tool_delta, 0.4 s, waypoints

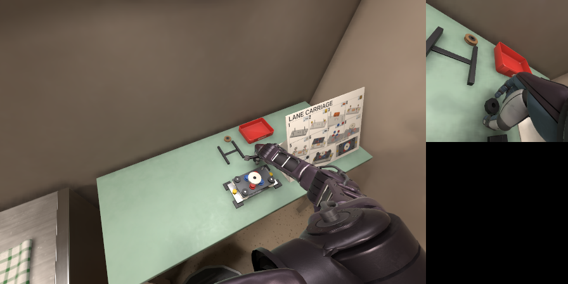R 200 740 493, 0 100 0, 7 0 100, 25, tips 13 13 104, 13 65 105, 6 36 62, -8 34 55, -18 33 50. Base. Camera 754, 0 78 62, 100 0 0

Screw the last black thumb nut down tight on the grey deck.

R501498501500500500492t500505500i500494500m500500500r500500500l500500500 B500500500
